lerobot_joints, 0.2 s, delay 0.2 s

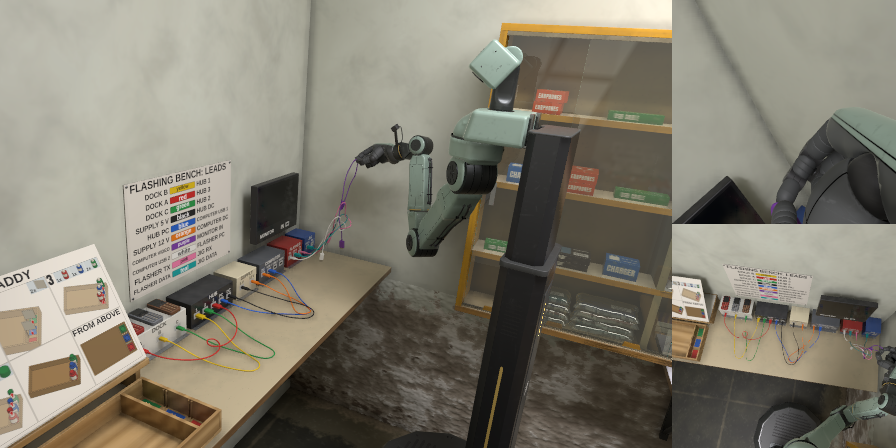R joints 47 35 129 39 -101 61, 591 -263 452, 71 51 -49, 59 -81 0, 0, tips 22 46 129, 25 62 131, 8 54 75, -14 52 68. Torso joints 604. Base. Camera -286 1391 817, 47 -83 -31, -85 -51 7
{"j1.pos": 46.9, "j2.pos": 35.3, "j3.pos": 129.4, "j4.pos": 39.1, "j5.pos": -101.4, "j6.pos": 61.1, "grip.pos": 0, "thumb_x.pos": 22.3, "thumb_y.pos": 45.8, "thumb_z.pos": 129.1, "index_x.pos": 25.2, "index_y.pos": 61.8, "index_z.pos": 130.8, "middle_x.pos": 8.3, "middle_y.pos": 54.4, "middle_z.pos": 75.3, "ring_x.pos": -14.2, "ring_y.pos": 52.1, "ring_z.pos": 67.7, "t1.pos": 603.7, "forward.pos": 0.0, "left.pos": 0.0, "turn_left.pos": 0.0}

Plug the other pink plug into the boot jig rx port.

{"j1.pos": 47.4, "j2.pos": 36.3, "j3.pos": 129.5, "j4.pos": 40.5, "j5.pos": -100.8, "j6.pos": 63.2, "grip.pos": 0, "thumb_x.pos": 22.5, "thumb_y.pos": 51.2, "thumb_z.pos": 126.3, "index_x.pos": 26.3, "index_y.pos": 56.1, "index_z.pos": 127.8, "middle_x.pos": 8.3, "middle_y.pos": 53.8, "middle_z.pos": 75.9, "ring_x.pos": -13.8, "ring_y.pos": 51.5, "ring_z.pos": 67.6, "t1.pos": 603.8, "forward.pos": 0.0, "left.pos": 0.0, "turn_left.pos": 0.0}
